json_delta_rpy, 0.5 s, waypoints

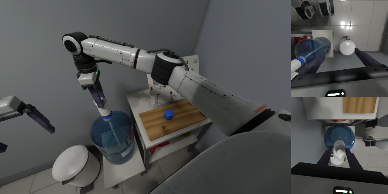R 561 -25 167, 0 0 -100, -96 29 0, 57. L 504 248 155, 0 0 -100, 0 100 0, 128. Base. Head -30 41. Camera 143 -42 504, 65 -37 -66, -50 -87 0

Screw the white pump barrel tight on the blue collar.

{"right": {"position": {"x": -0.1, "y": 0.1, "z": -1.3}, "rotation": {"roll": 0.0, "pitch": -0.1, "yaw": -61.0}, "grip": 0.37}, "left": {"position": {"x": -0.3, "y": -0.2, "z": -0.1}}, "base": {"forward": 0.1, "left": 0.0, "turn_left": 0.0}, "head": {"pan": 0.1, "tilt": 0.0}}
